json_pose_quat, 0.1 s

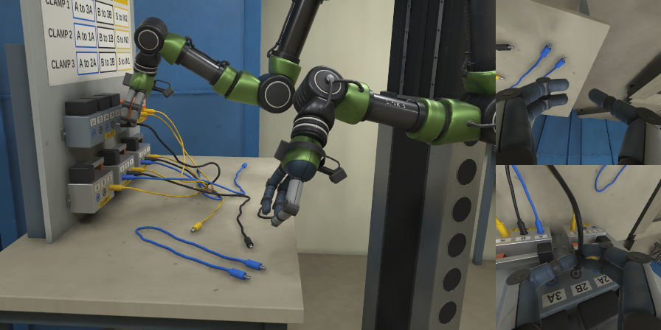R 565 -339 222, 37 22 -90, 27 90 34, 5, tips 0 -10 127, 12 13 132, -12 12 132. L 430 188 133, 37 -13 -92, 34 94 0, 26, tips 0 22 129, 12 -21 131, -12 -21 130. Base. Camera 764 797 405, -41 -88 -25, -91 43 1
{"right": {"position": [0.565, -0.339, 0.222], "rotation": [0.170, 0.167, 0.960, 0.145], "gripper": 0.005, "thumb": [0.000, -0.010, 0.127], "index": [0.012, 0.013, 0.132], "middle": [-0.012, 0.012, 0.132]}, "left": {"position": [0.430, 0.188, 0.133], "rotation": [0.197, 0.170, 0.965, -0.034], "gripper": 0.026, "thumb": [0.000, 0.022, 0.129], "index": [0.012, -0.021, 0.131], "middle": [-0.012, -0.021, 0.130]}, "base": [0.000, 0.000, 0.000]}

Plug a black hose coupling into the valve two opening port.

{"right": {"position": [0.570, -0.343, 0.222], "rotation": [0.173, 0.164, 0.960, 0.145], "gripper": 0.000, "thumb": [0.000, -0.004, 0.125], "index": [0.012, 0.005, 0.127], "middle": [-0.012, 0.004, 0.127]}, "left": {"position": [0.430, 0.189, 0.132]}}
